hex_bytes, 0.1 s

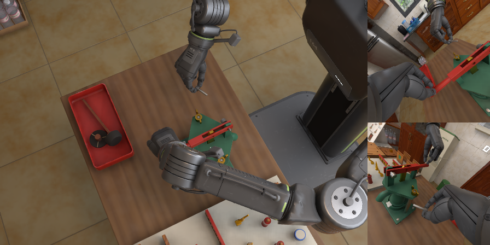R 10 943 502, 16 97 -18, -70 -1 -71, 1, tips 13 32 104, 14 52 105, 5 38 53, -8 36 47, -18 35 43. L -53 908 314, 0 100 0, 46 0 -89, 0, tips 13 -31 105, 14 -47 105, 5 -37 62, -8 -34 55, -18 -33 50. Base. Camera 1148, -2 92 39, 100 3 0

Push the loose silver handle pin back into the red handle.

8AF86E8067DA81B8D8FFF8008008008008008008008008008008008008008008007FE80281A800800800FFF800800800800800800800800800800800800800800800800800800
